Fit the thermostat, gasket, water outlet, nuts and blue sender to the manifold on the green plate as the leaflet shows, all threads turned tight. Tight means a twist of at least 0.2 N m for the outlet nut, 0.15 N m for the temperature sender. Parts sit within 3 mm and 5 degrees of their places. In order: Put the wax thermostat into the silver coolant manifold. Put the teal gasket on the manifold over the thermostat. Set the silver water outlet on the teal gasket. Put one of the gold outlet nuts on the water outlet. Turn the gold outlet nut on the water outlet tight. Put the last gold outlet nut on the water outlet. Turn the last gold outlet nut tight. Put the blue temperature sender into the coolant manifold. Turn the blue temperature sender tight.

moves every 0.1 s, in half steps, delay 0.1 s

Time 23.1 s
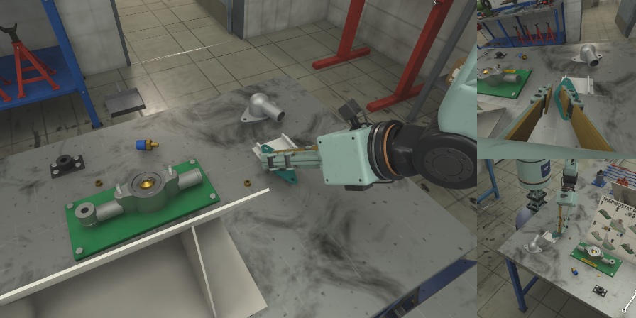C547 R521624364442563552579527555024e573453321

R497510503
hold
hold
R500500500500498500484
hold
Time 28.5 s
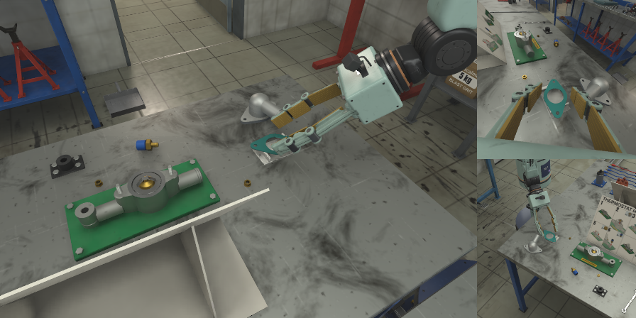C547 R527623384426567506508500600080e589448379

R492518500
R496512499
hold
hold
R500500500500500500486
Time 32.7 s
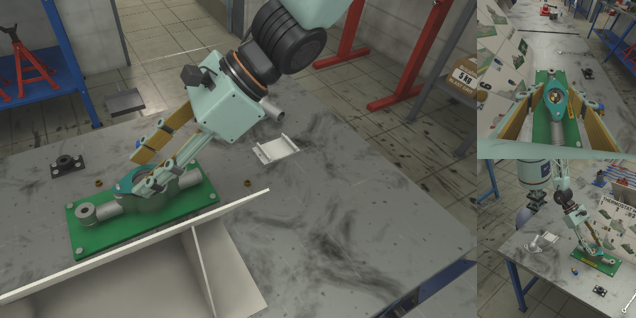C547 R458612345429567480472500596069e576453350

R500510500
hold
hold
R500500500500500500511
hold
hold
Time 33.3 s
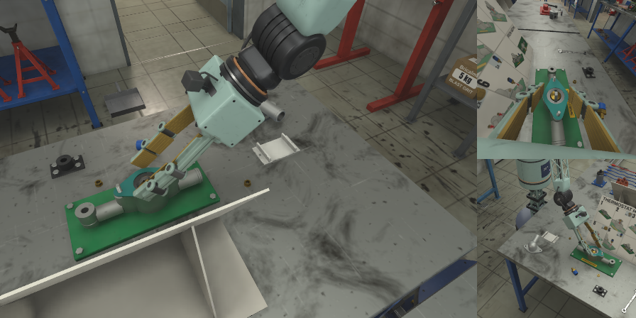C547 R458613345428567480472500596069e576454350

hold
hold
R500500500
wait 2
R504490501
R512476505499504498540
R526460515493516492540
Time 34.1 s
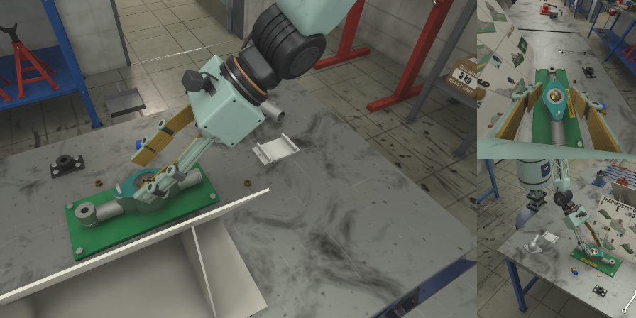C547 R459612345428567480473500596080e577452350

R538456528488532483540
R550458545484548476540
R557466558482558470536
R559476563482564470500
R555482563483564472500
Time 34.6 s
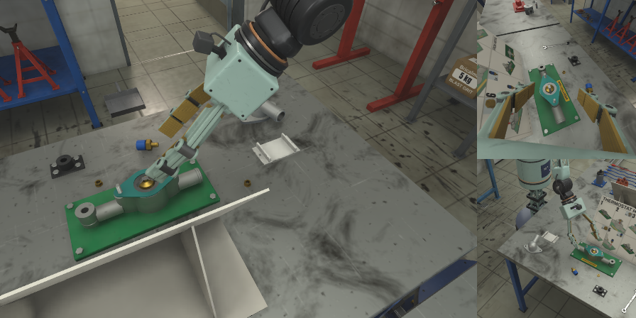C547 R470602356436577495510514598131e587436347

R538490543490546480500
R518496526496526489500
R508500512501512491500
R505498511500510494500
R505496511501510496500
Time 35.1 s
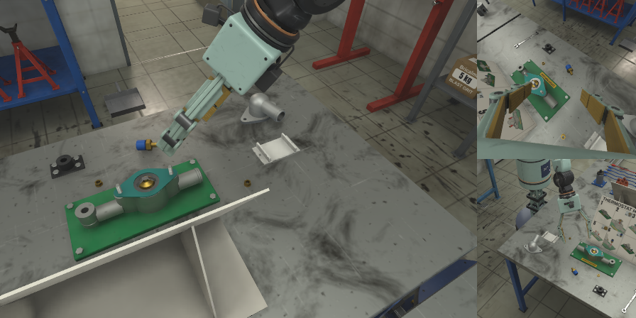C547 R478600364446584507540519590132e590433345

R505498511499510496500
R505498509499510496500
R506498506499508496500
R508498506499508496500
R509500508497510497500
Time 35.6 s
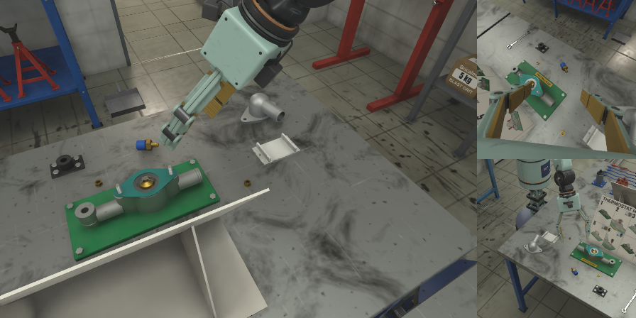C547 R479600366449586509547519586132e590432344

R505498511499510498500
R505498511499510498500
R505498511499510498500
R507498510499510498500
R514498519499520496500
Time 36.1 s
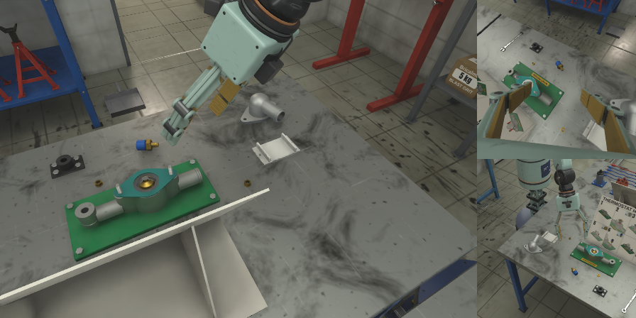C547 R481600368452587512555519581132e591431345

R531496534495542491500
R543496552494562487500
R547496559493570485500
R547498559496572487500
R549500556496572487500
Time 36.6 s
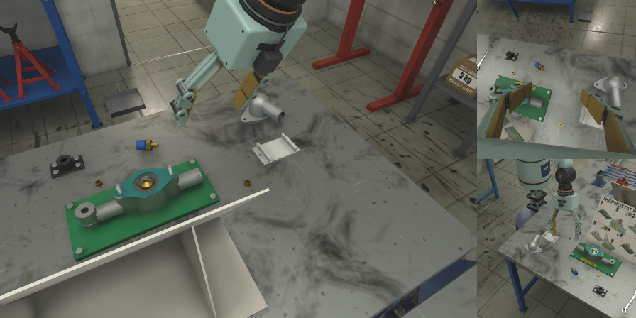C547 R490599379467591524586518548132e591431344

R546502555496574489500
R546504555496574487500
R548506554496574487500
R549508556496572487500
R549512558498572488500
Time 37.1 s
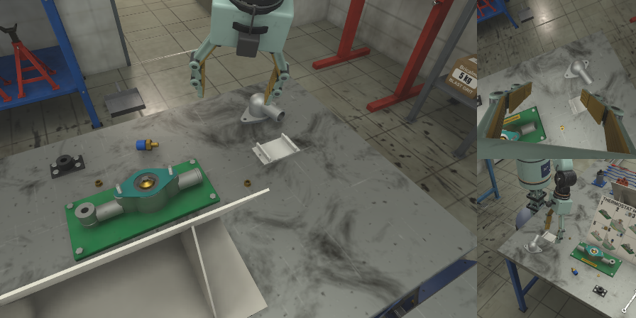C547 R502599393495595531598510486132e588437350

R550518560500572485500
R552524559502570485500
R548534554502564487500
R539540545505552488500
R523536528503534491500
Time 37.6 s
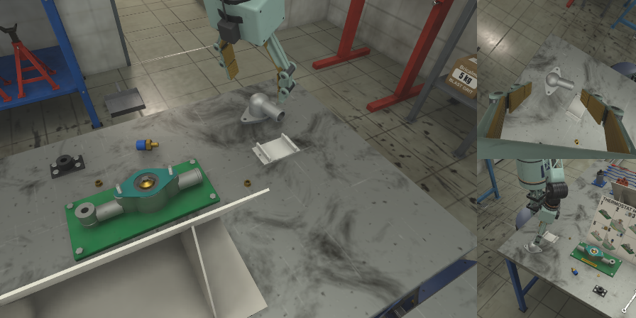C547 R514605408522594525573501432132e581451362

R512528511502518493500
R505514503503506497500
hold
hold
hold
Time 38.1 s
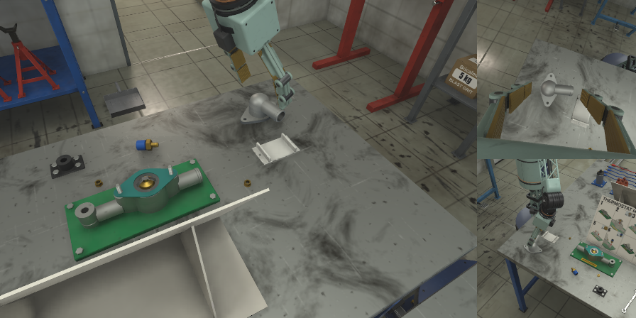C547 R517610411529593524564500423132e578455363

R502512499500500500490
R505526503
R510550505500498500500
R513564509500496500500
R512558507
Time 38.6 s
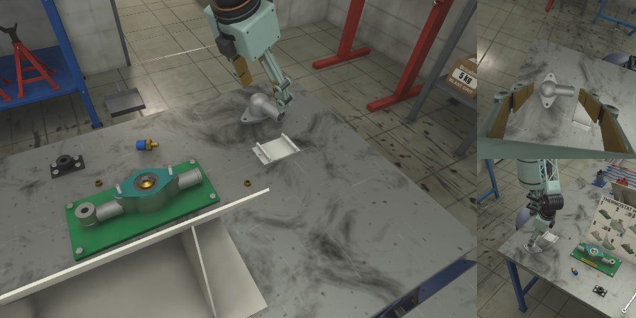C547 R518617412529593524565499424122e576460365

R508542506
R505528503
R503524503
hold
R502504499
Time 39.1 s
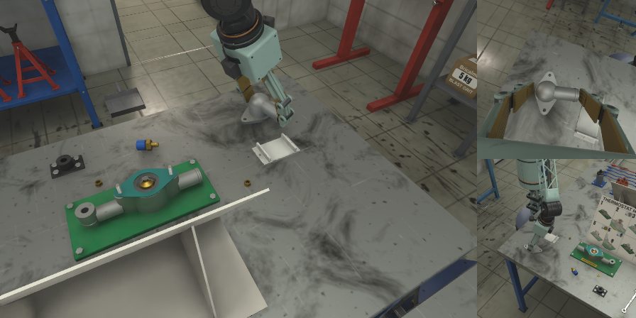C547 R520626413529593524565500424122e574464366

hold
R500500500500500500460
R500498500500500500460
R500500500500500500460
R500500500500500500460
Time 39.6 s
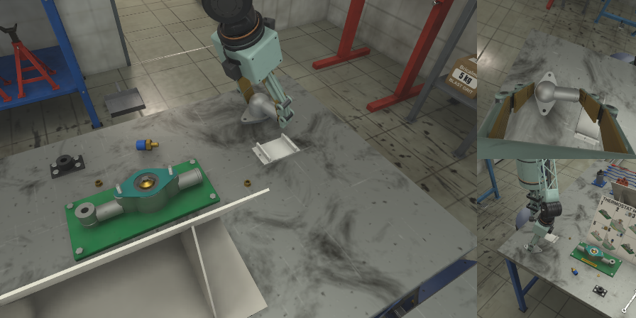C547 R520626413529593524565500424107e574464366

R500500500500500500490
R500500500500500500490
R500500500500500500490
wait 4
R500488500500498500500
R498474499500494500500
R489456491500480500500
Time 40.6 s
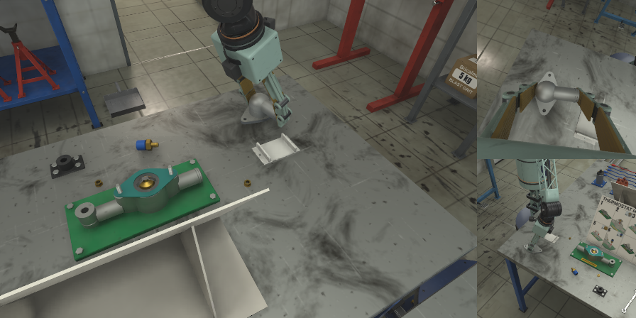C547 R520625413528593525566500425104e575462366

R477448480500464500500
R465450467500450500500
R456454459502444499500
R451462456502442499500
R450466455500442500500
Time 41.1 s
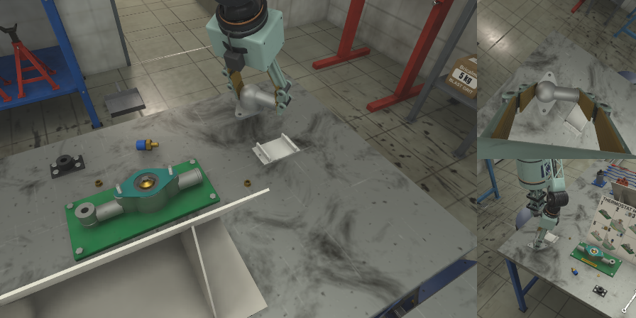C547 R512613406517593533590500456104e579451355

R451472456501442502500
R453474456499442502500
R455476455499440502500
R453476456498440501500
R454478458498442501500
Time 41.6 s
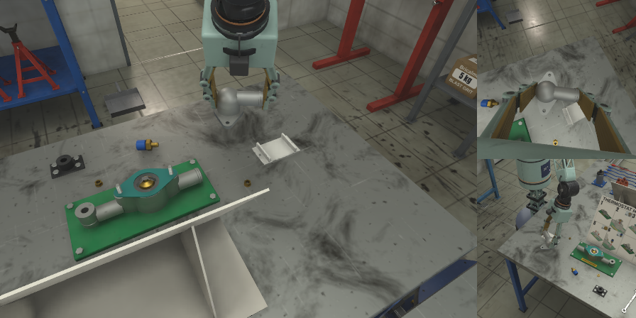C547 R500607394498593538600499508104e582443346

R454480458498442501500
R455480457499442502500
R455480457499440502500
R454484458499440502500
R454486458496442501500
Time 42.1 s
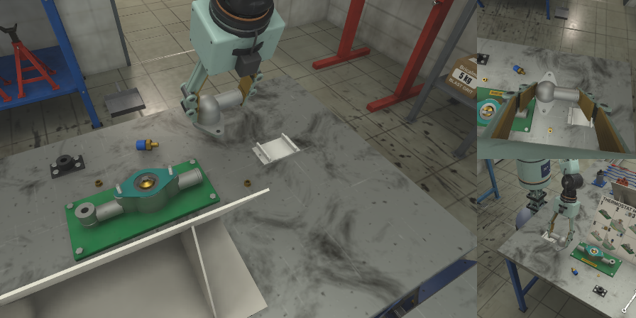C547 R488602383479592532582498558104e586438342

R457486461496446501500
R460488464496450501500
R465488467497454503500
R465490469497456503500
R466492471499458502500
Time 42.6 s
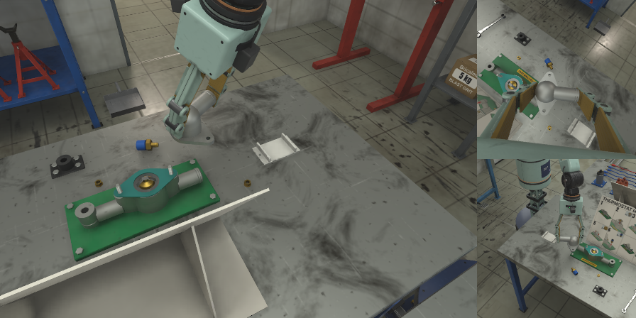C547 R478599373468593519548498588104e586436343

R466494473498460501500
R468494470496462501500
R468492470496462501500
R465494467496460501500
R464498465496458501500
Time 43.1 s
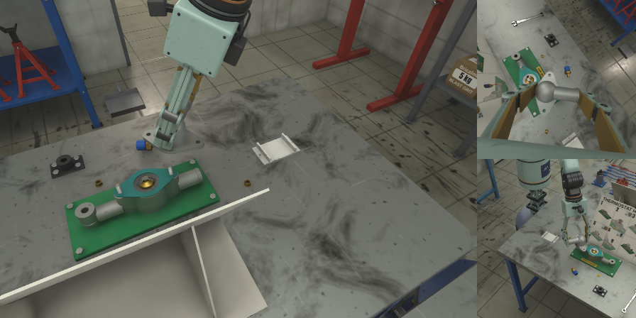C547 R469598365464593507514498599104e585439344

R459500460497454503500
R453502456497450503500
R450508455496448501500
R453516456496448501500
R462526464497456503500
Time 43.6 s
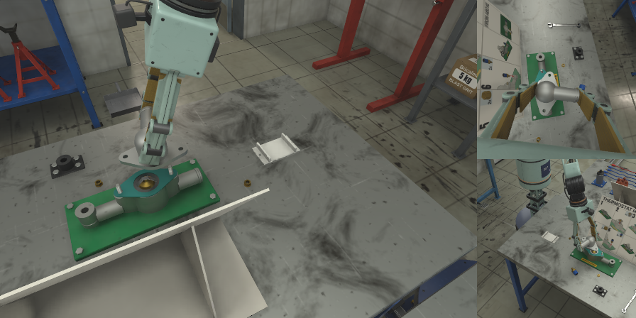C547 R458598354466593491471498596104e578448345

R476528478495472504500
R491520492495486504500
R500510500
hold
hold
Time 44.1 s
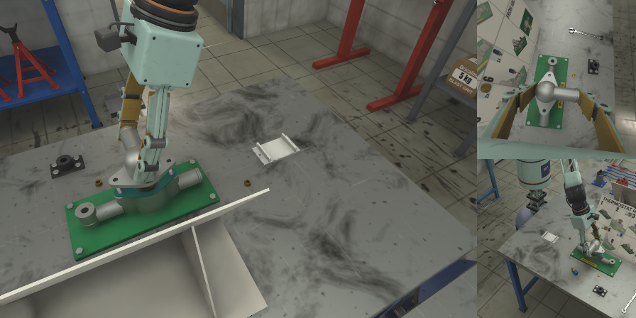C547 R454604350466593483453500588104e575454347

hold
R500504500
R498510499
R498512499498500501500
R500512500
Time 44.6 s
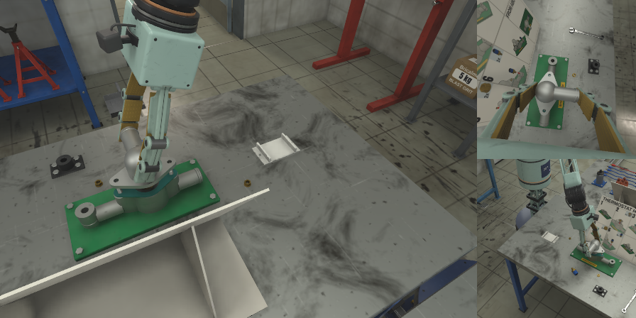C547 R454605350467593483454500589104e574455347

R501514502
R500520500
R500522500
R502518499
R500510500
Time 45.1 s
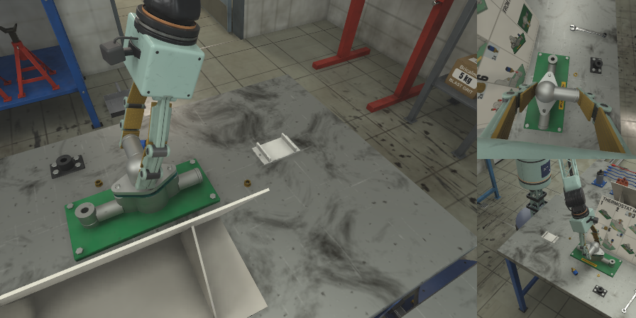C547 R454610350467593482454500589104e573458348

R500504500
hold
hold
R500502500500500500518
hold
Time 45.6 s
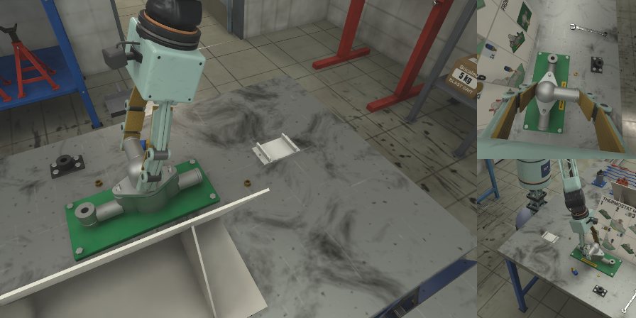C547 R454610350466592482454500589104e573458348

hold
hold
hold
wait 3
R502488501
R505474503502496499500
